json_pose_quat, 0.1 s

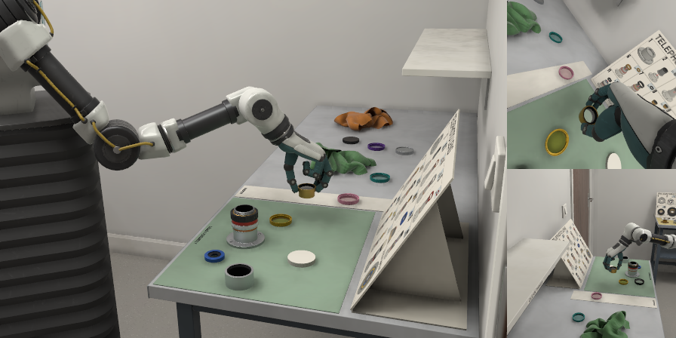R 600 -286 92, 1 -1 -100, 99 -12 1, 34, tips 15 22 124, 24 70 125, 6 71 125, -10 41 58, -21 40 53. Base. Camera 159 -1483 604, 24 91 -34, 96 -27 -3
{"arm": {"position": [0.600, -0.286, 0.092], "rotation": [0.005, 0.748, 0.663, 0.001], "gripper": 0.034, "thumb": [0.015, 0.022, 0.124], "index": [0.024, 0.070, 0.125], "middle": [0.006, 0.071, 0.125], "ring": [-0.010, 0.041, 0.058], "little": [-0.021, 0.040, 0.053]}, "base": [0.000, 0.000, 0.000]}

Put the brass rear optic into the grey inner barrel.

{"arm": {"position": [0.549, -0.298, 0.107], "rotation": [-0.003, 0.745, 0.667, 0.000], "gripper": 0.020, "thumb": [0.017, 0.046, 0.118], "index": [0.023, 0.058, 0.122], "middle": [0.006, 0.059, 0.121], "ring": [-0.011, 0.042, 0.056], "little": [-0.021, 0.041, 0.051]}}
